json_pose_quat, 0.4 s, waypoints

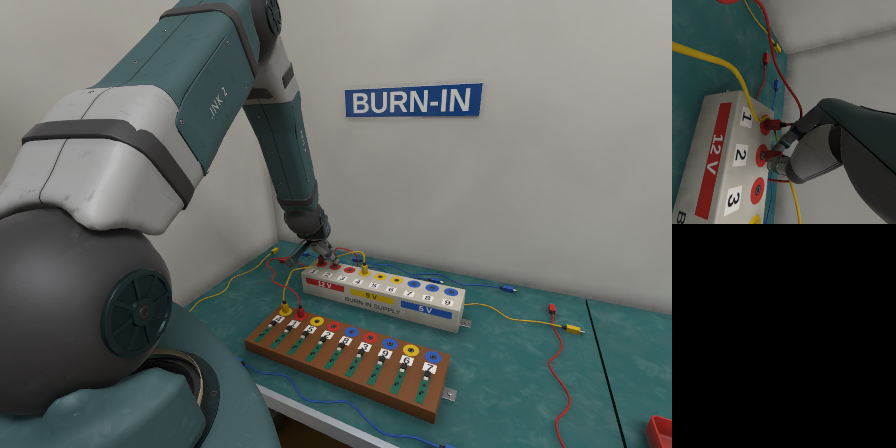R 580 314 90, 52 -19 -83, 37 93 2, 0, tips 16 36 124, 18 57 126, 7 45 62. Base. Camera 62 -236 508, 64 66 -39, 70 -71 -6
{"arm": {"position": [0.580, 0.314, 0.090], "rotation": [0.285, 0.184, 0.940, -0.046], "gripper": 0.000, "thumb": [0.016, 0.036, 0.124], "index": [0.018, 0.057, 0.126], "middle": [0.007, 0.045, 0.062]}, "base": [0.000, 0.000, 0.000]}

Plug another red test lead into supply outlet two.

{"arm": {"position": [0.581, 0.314, 0.096], "rotation": [0.260, 0.201, 0.943, -0.051], "gripper": 0.010, "thumb": [0.015, 0.028, 0.124], "index": [0.016, 0.065, 0.125], "middle": [0.007, 0.044, 0.067]}, "base": [0.000, 0.000, 0.001]}
